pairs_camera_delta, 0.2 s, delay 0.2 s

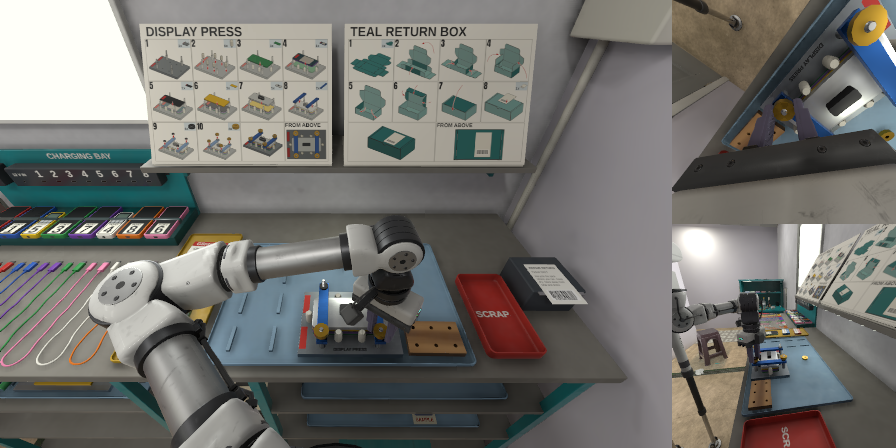R 87 205 523, 0 79 61, -80 -36 47, 27. Base. Head 0 38. Camera 564, 0 -79 -62

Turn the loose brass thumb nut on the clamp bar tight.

position x=+0 y=-1 z=+1 rotation rx=+0.1 ry=+9.3 rz=+7.2 grip=+10 | base forward=+0 left=+0 turn_left=+0.0
